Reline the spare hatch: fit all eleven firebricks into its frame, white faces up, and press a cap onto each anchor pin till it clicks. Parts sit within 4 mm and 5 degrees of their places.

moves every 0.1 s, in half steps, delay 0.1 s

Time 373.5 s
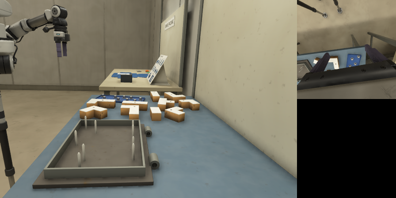C515 R378513530499600500485499599110e295486546

hold
B500499500
B501496500
B502492499
B504488498
B505484498
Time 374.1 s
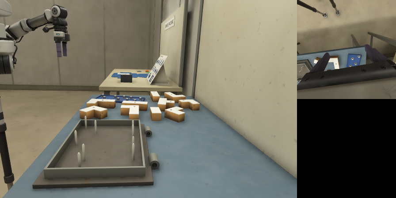C515 R379513528499600500485500599110e296486543

B506480498
B507476497
B508473497
B509470497
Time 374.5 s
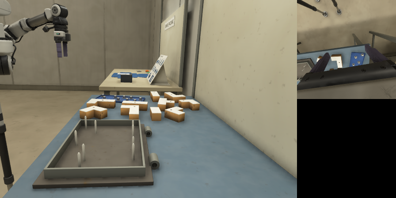C515 R384513519499600500486500599110e301486534

B509467496
B510464495
B511462495
B512460496
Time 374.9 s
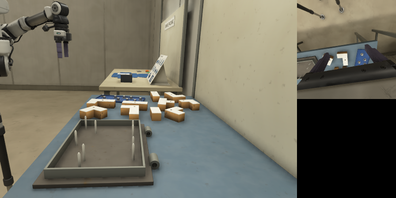C515 R392513502499600500487499599110e309486519

B512458496
B513456495
B513455494
B513454494
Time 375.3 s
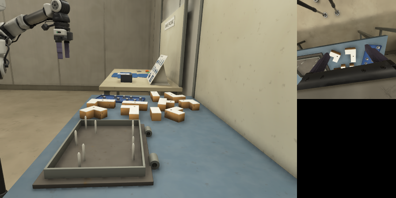C515 R400513483499600500488499599110e318486501

B513454495
B513455495
B513455495
B513455495
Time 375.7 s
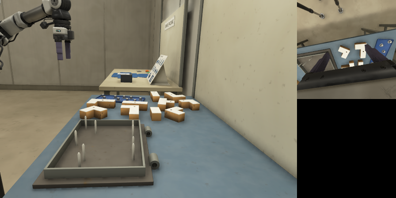C515 R408513465499600501490499599110e327486482

B513456495
B512458495
B511460495
B511463496
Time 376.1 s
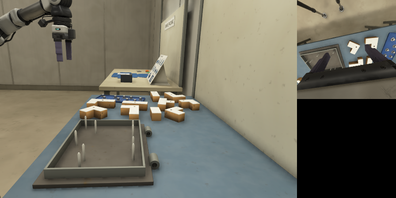C515 R417513443499600501491499600110e335486465

B511465496
B510467496
B508470496
B507474497
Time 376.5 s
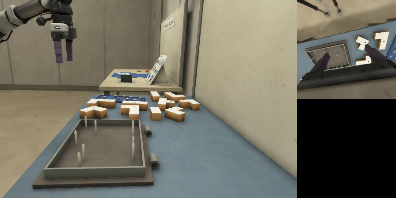C515 R423513428499600501493499600110e342486451

B507477498
B506481498
B505484498
B503488498
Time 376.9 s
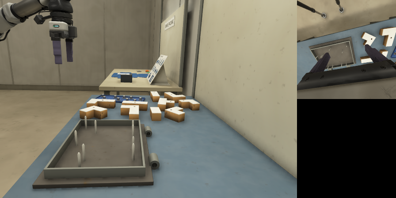C515 R427513420499600501493499600110e345486442

B502492499
hold
hold
hold
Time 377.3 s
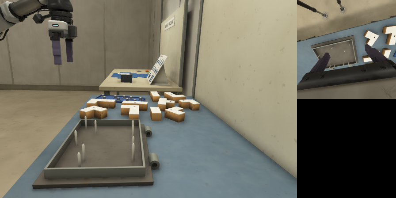C515 R428513417499600501493499600110e346486440

hold
hold
R504512514500492500500
R509528530500482500500
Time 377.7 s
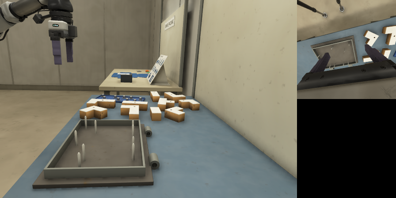C515 R428514418499600501491499600110e346486440

R514548549500470500500
R520564563500460500500e494514503
R523572574500452500500
R524576577500450500500
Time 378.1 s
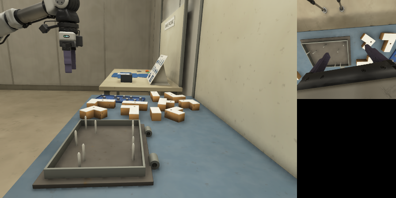C515 R431524429499600500469500595110e345489441

R523576579501450498500
R523578579501450498500
R524576577503452499500
R523574574502454501500
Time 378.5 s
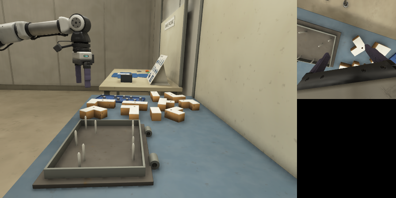C515 R437542447500600500434500575110e347495444

R521564566500458500500
R517554555501464498500e516514509
R512540541503474499500
R508526527503482499500
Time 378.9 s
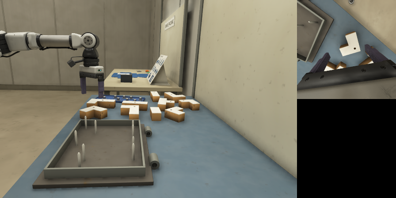C515 R440553458500600499418500557110e351499446

R506514515
R502504505
R499500502500500500500
hold
